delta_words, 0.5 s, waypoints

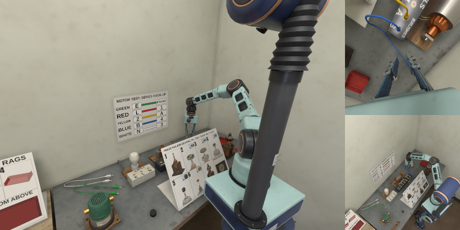R 143 560 1074, -1 100 -1, -100 -1 4, 29. Base. Camera 671, 1 34 94, 100 -2 0

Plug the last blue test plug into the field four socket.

R right 6 down 2 away 17 tipaway 17 ccw 11 tipleft 4 B500500500
